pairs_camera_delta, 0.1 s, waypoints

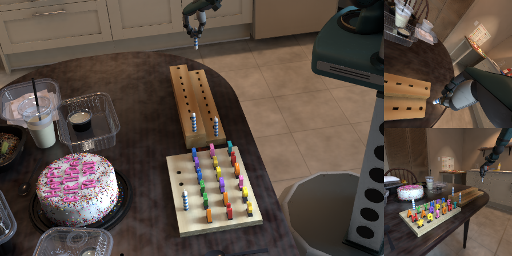R 12 -314 1704, 6 77 63, -92 -21 34, 4, tips 16 37 125, 22 57 125, 4 56 126. Base. Camera 1016, -6 -77 -63

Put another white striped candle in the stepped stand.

position x=+2 y=+44 z=+37 rotation rx=-0.2 ry=+0.0 rz=-0.1 grip=-4 thumb thumb_x=+0 thumb_y=+3 thumb_z=-1 index index_x=+0 index_y=-2 index_z=+0 middle middle_x=+0 middle_y=-1 middle_z=-1 | base forward=+0 left=+0 turn_left=+0.0
